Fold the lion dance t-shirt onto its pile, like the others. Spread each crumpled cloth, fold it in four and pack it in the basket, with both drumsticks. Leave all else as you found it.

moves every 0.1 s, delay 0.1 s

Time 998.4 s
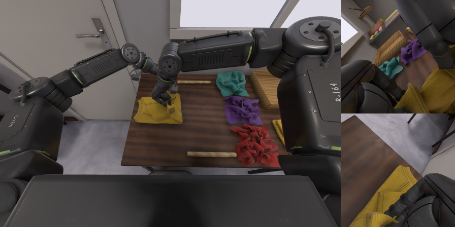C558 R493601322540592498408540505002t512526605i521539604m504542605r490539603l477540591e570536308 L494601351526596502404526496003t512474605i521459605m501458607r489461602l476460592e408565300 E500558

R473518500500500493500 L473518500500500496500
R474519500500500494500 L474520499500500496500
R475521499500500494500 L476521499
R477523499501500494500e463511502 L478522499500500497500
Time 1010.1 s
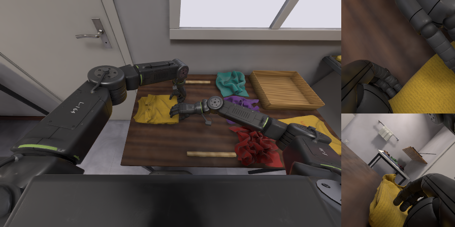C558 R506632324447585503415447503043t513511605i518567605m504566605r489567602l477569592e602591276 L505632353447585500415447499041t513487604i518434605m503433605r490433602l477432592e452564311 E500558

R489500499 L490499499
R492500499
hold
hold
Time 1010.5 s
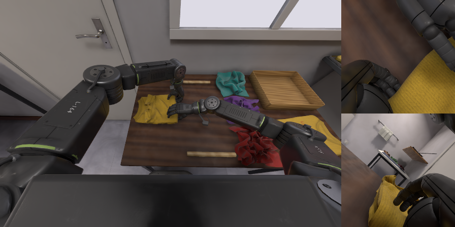C558 R503632323447585502415447503043t512511604i518567605m504566605r489567602l477569592e600591278 L503632352447585499415447499041t513487604i518434605m503433605r490433602l477432592e449563311 E500558

Rt501500500
hold
Rt501501500
Rt500503500i500497500m500498500r500497500l500497500 Lt500497500i500502500m500502500r500503500l500501500
Rt500505500i500495500m500495500r500495500l500495500 L498500499t500495500i500505500m500505500r500505500l500503500
R498500499t500505500r500495500l500495500
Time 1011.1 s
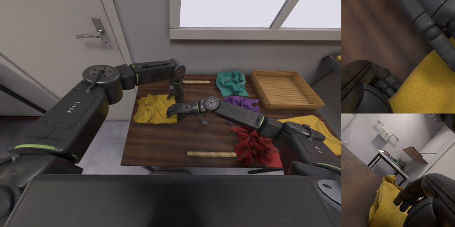C558 R502633323447585502415447503040t513512604i518565605m504565605r489566602l477567592e600591278 L502632352447585499415447499039t513486604i518435605m503434605r490435602l477432592e449563311 E500558

Rt500505500i500495500m500495500r500495500l500495500 Lt500496500i500504500m500505500r500505500l500503500
Rt500504500i500496500m500495500r500495500l500495500 L498500498t500496500i500504500m500505500r500505500l500503500
R498500499t500504500i500496500m500495500r500495500l500495500 L497500498i500504500m500505500r500505500
Rt500504500i500496500m500495500r500495500l500495500 Lt500497500i500504500m500505500r500505500l500503500
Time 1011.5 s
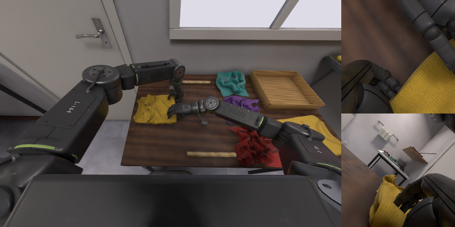C558 R502633323447585502415447504029t513518604i518559605m504559605r489559602l476561592e600592278 L502633352447585499415447499028t513481604i518440605m503440605r490441602l477436592e449563311 E500558

R498500499t500504500i500496500m500495500r500495500l500495500 L497500499t500497500i500504500m500505500r500505500l500503500
R498500499t500505500i500496500m500495500r500495500l500495500 Lt500496500i500504500m500505500r500505500l500503500
R498500499t500505500i500495500m500495500r500495500l501495500 L498500499501500500500t500496500i500504500m500505500r500505500l500504500
R498500499501499500500t500505500i500495500m500495500r500495500l501495500 L498500499t500496500i500504500m500505500r500505500l500505500
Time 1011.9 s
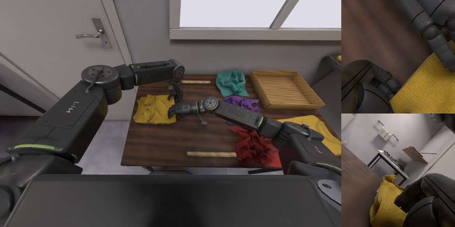C558 R502633323447585502415447504019t512522605i518555605m504553605r489553602l476554592e600592278 L501633352447585499415447499020t513478604i518445605m503446605r490447602l477440592e448563311 E500558

R498500499t500505500i500495500m500495500r500494500l500495500 L497500499t500496500i500504500m500505500r500506500
R498500499t500506500i500495500m500495500r500494500l500495500 Lt500495500i500504500m500505500r500506500l500506500
R498500499t500506500i500495500m500494500r500494500l500495500 L497501499t500495500i500505500m500505500r500506500l500506500
R498500499t501507500i500494500m500494500r500494499l500495500 Lt500494500i500505500m500506500r500506499l500506499
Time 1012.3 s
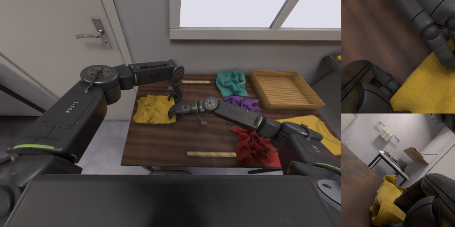C558 R501633323447585502415447502012t512526605i518550606m504549606r489547603l477549592e599592278 L501633352447585499415447499013t513476605i518449605m503451606r490452603l477445592e448563311 E500558

R498500499t501508499i500493499m500493499r500493499l500495500 Lt499493500i500506500m500506500r500506499l500507499
R497500499t501504499i500492499m500492499r500494499l500495500 L497500499t499492499i500506500m500507499r500506499l500506500
Ri500491498m500492498l500495500 Lt499496499i500507499m500507499r500505500l500505500
Li500508498m500507498l500505500
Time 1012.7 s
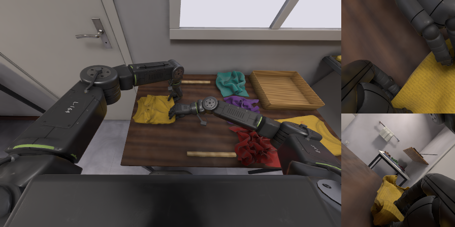C558 R501633323447585502415447502008t512525606i518546607m503544607r489541603l476542592e599592278 L501633352447585499415447499007t513475606i518453607m503456607r489459602l476454592e447564311 E500558

Rt501513497i499495498m500496497 Li500508498l500505500
Rt502523493i499492496m501494496 L499500499t500488497i499504499m501504498l500504500
Rt503531489i498488495m501492495 Lt501479494i498507497m501505497
Rt503532488i498487494m501491495 Lt502471490i498512495m501508496
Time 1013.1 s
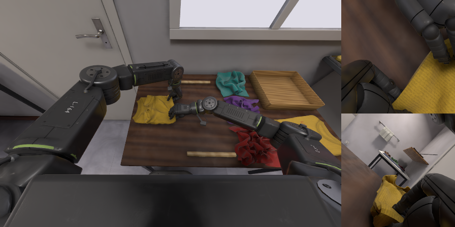C558 R500633323447585502415447502006t512524606i518542605m503543607r489540603l476540592e599592279 L500633352447585499415447499006t513476606i518456606m503459606r489461603l476459592e447564311 E500558

Lt502469488i499514494m501509495
hold
Ri495490495m501489495
Rt503533488r501497499 Lt501469488
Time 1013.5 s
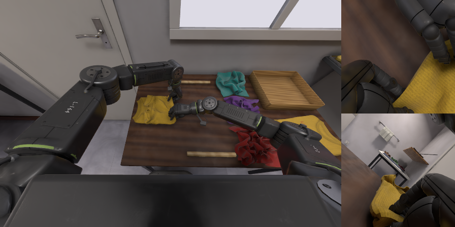C558 R500633323447585502415447502005t512524606i522539605m503543607r489541603l476540592e599592279 L500633352447585499415447499004t515475606i523458606m501459606r489461603l476460592e447564311 E500558

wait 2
R498495499500500499500t504533487i495489495 L498494499500500498500i493513494m503510495
R497490499500501498500m501488494 L497489499500500497500t500469487
R496484500500501496500 L495483499500500495500
R495479499500501495500 L495479499500500494500
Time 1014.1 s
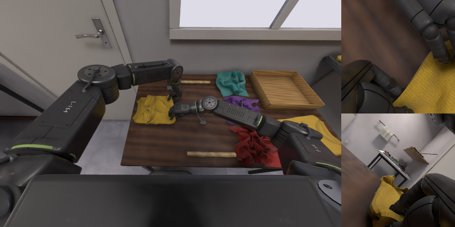C558 R500632323447585502415447503004t512525606i522540605m504543607r489541603l476540592e599591279 L500632352448585499415448499003t515474606i522457606m501459607r489461603l476460592e446563311 E500558

R495475500499500494500 L494475499500499493500
R494472499499500493500e502471519 L494473499500499492500i495514494
R494470499499500491500 L494471499500500492500
R494469499500500490500 L494469499500500491500i496516493
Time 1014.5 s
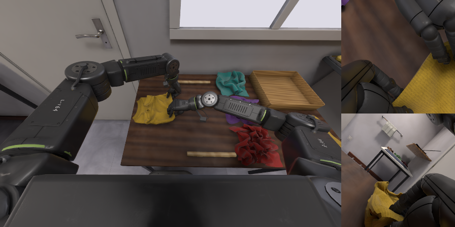C558 R499625323453588502412453503004t513524606i522540605m505543607r489540603l476540592e600585283 L499625352455589499411454498003t514473606i517455606m501459607r489461603l476460592e440560311 E500558

R495468499500500490500 L494468499500500490500t502470488e478486498
R495467499500500490500 L494467499500500489500e477487497
R495467499500500489500 L494467499500500489500
R495467499500500488500 L495467498500500489500
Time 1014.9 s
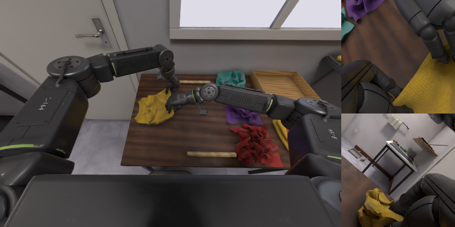C558 R498615323463593502407463504004t513524606i522540605m505543607r489540603l476540592e600574289 L498615352464593500407464498003t515473606i520455606m501458607r489461603l476460592e433556311 E500558

R496468499499500488500 L495468498500500489500
R496468499499500488500 L495469499500500488500
R496470499499500489500 L496470499500500488500
R496472498500500489500 L497472499500500489500
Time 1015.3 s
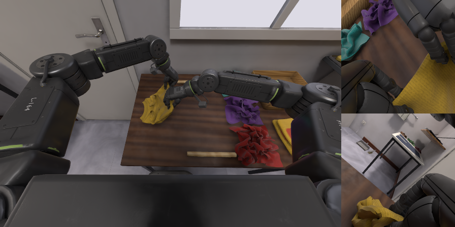C558 R497607323473596501404473504004t513524606i522540605m505542607r489540603l476540592e598565293 L497607352474596500404474498003t515473606i520455606m501458607r489461603l476460592e427554310 E500558

R497474499500500489500t503534487 L497474499500500490500
R498476499500500490500e490475510 L497477499500500490500
R498479499500500491500 L498480499500500491500
R499483499500500493500 L498483499500500492500
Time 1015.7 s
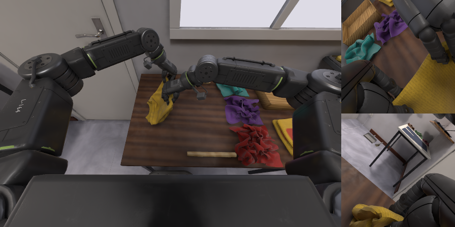C558 R497598323485599500401485504004t512524607i522539605m505542607r489540603l476540592e595558297 L496598352486599500401486498003t515472606i520455606m501458607r489461603l476460592e422553308 E500558

R499488498500500495500
hold
L500497499
hold
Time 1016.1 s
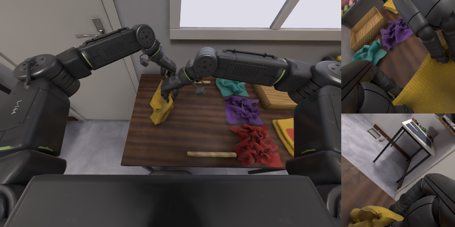C558 R497595323491600500401491504004t512524607i522539605m505542607r489540603l476540592e594553299 L496595352491600500400491498003t515472606i520455606m501458607r489461603l476460592e420554307 E500558

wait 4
R499500499
L501499498
hold
hold
R499499499
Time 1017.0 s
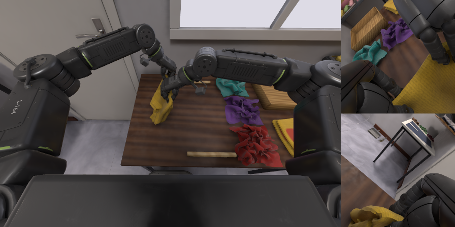C558 R497595323491600500401491504004t512524607i522539605m505542607r489540603l476540592e593553299 L496595352491600500400491498003t515472606i520455606m501458607r489461603l476460592e420553307 E500558

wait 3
R500498499
R500495499e499495501 L500495499e501494500
R500488499e499488501 L500488499e501487500
R500480498e499481501 L500479499e501480500
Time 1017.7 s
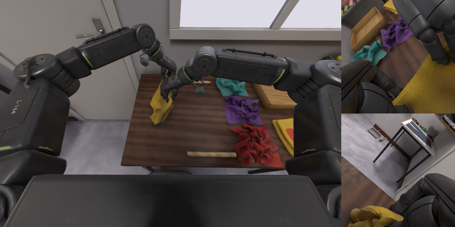C558 R496595323491600500401491504004t512524607i522539605m505542607r489540603l476540592e593553299 L496595352491600500400491498003t515472606i520455606m501458607r489461603l476460592e420554307 E500558

R500472498e500478500 L500472499e501476500
R500468498e499473501 L500468499e501473500
R500471499e499474500 L500471499e501475500
R500472499e498474500 L500472499e501475500
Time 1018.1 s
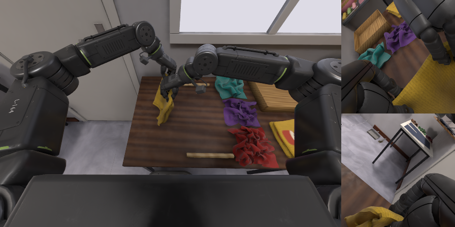C558 R496593323491600500401491504004t512524607i522539605m505542607r489540603l476540592e593552299 L496593352491600500400491498003t515472606i520455606m501458607r489461603l476460592e420552307 E500558

R500471499e499473501 L499471499e501473500
R500471499e499473501 L499471499e501472500
R500472499e499474501 L499472498e501474500
R500474499e499475501 L500474498e501475500
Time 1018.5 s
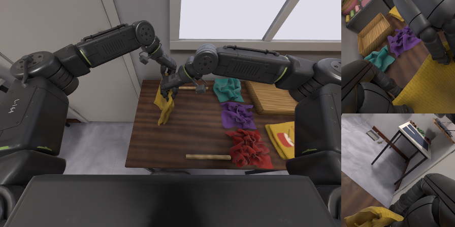C558 R496593323491600500401491504004t512524607i522539605m505542607r489540603l476540592e593553299 L496593352491600500400491498003t515472606i520455606m501458607r489461603l476460592e420553307 E500558

R500475499e499476501 L500474498e501476500
R500477499e499477501 L500477499e502477500
R500474498e499475501 L500474499e502475500
R499471498e499472501 L500471499e501473500
